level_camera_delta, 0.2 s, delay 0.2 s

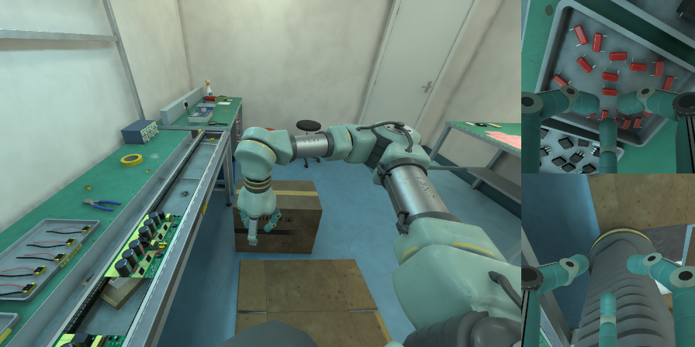R 0 414 356, 0 100 1, 77 0 -64, 44, tips 0 -31 147, 26 15 147, -26 15 147. L -711 588 -138, 0 100 -1, -57 0 -82, 20, tips 0 18 133, 16 -9 133, -16 -9 133. Base. Head -27 34. Camera 695, 1 55 84, 100 -3 0

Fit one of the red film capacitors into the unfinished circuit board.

R500500500500500500501t500500500i501500501m499500501 L499529496500504501499t500500500i500500500m501501500 B500500500
